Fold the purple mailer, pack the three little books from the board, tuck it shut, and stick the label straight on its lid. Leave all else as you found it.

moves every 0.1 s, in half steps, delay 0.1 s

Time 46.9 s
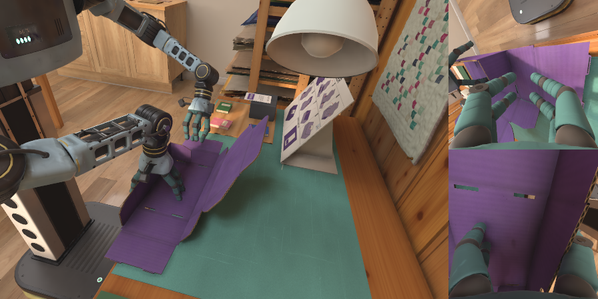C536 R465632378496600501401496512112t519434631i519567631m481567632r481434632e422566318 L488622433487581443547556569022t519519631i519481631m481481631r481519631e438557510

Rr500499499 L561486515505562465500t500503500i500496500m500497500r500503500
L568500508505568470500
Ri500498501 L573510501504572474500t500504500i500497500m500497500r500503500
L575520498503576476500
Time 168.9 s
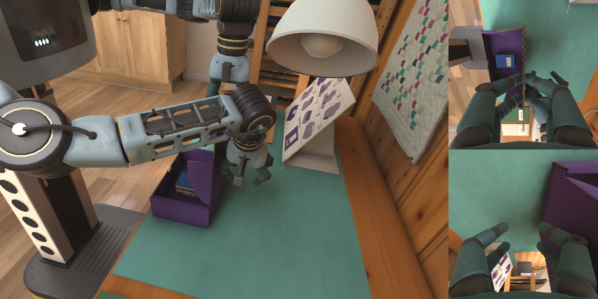C536 R523600364509593536403500524045t518469631i519531631m481531631r481469631e445552320 L510568378500600500597500476000t519509629i519493628m481493629r481509629e484524450

Lt500486493i500521488m500522487r500477486
Lt500479487i500531478m500531477r500468477
Li500529479m500530478r500469478
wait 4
L499496502
hold
hold
hold
R497496501 L494498501498500485500
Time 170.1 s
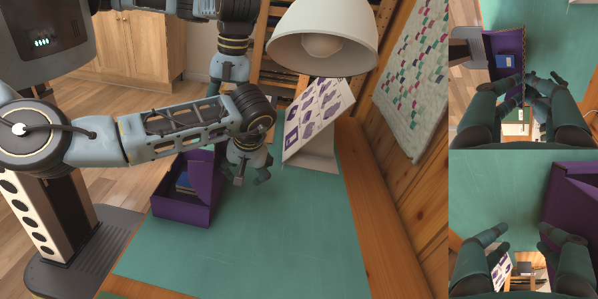C536 R523600364509593536403500524045t518469631i519531631m481531631r481469631e445552320 L510568378500600500597500476000t519507628i519494628m481494628r481507628e484523450

L492498502494500472500
R496494502 L488498504491500461500
L485498505490500460500
R494494501 L483500504491500459500
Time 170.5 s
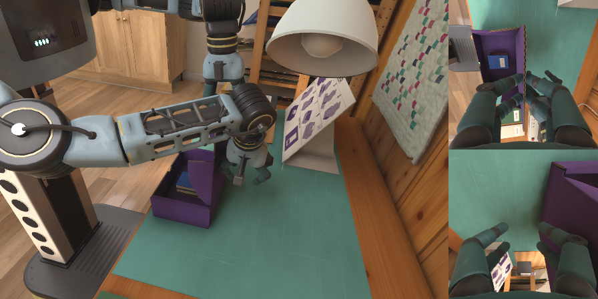C536 R523600364509593536403500524045t518469631i519531631m481531631r481469631e445552320 L509568378515599496596484477000t519507628i519494628m481495628r481507629e484523454

R494496501 L482500505491500459500e501494529
R494496501 L481500504491500459500e500494526
R493496503 L478502505490500460500e500494526
R493496503500498500500 L475504505491500461500
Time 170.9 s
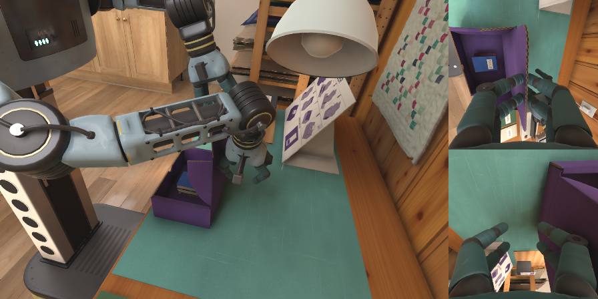C536 R522599364509593536403500524045t518469631i519531631m481531631r481469631e445552320 L507568379539592491589460479000t519508629i519495627m481495628r481508629e484523460

R493496503 L472506506491500461500i500527481m500528480r500468477
R493496503 L467508507493500460500
R492498505 L463512510491500459500
R492498505 L460514510491500459500
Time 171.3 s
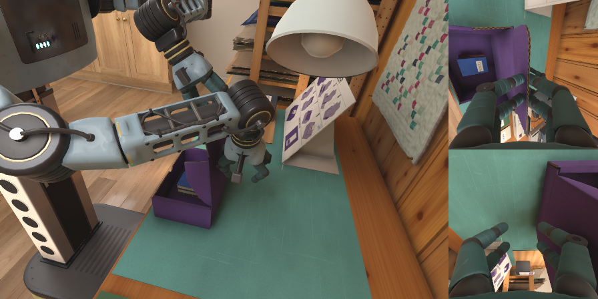C536 R521599365509593536403500523045t518469631i519531631m481531631r481469631e444553319 L503569380559580486577440481000t519508629i519495627m481496627r481508629e484523463

R492498505 L459518509491500459500i500526483m500527481r500468476
R491498504 L456524510491500459500
R491498504 L453532510491500459500
R491498504 L456544510492500464500i500525483m500526482r500467475
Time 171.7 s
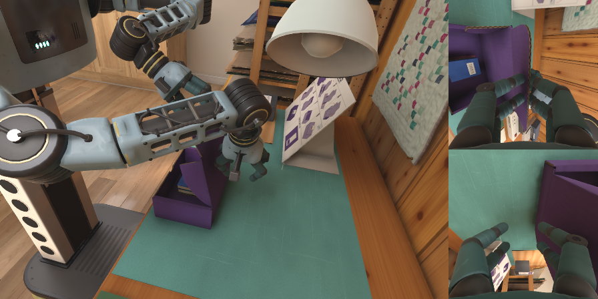C536 R520599365509593536403500523045t518469631i519531631m481531631r481469631e444554319 L496572382576562481560421485000t519509629i519496627m481496627r481509630e484525461

R493500503 L460554507494500472500
R493500503 L468562506496500483500i500526482m500527481r500468477
R493502503 L475564505499500490500
R492500502 L483554504t500481490r500470480
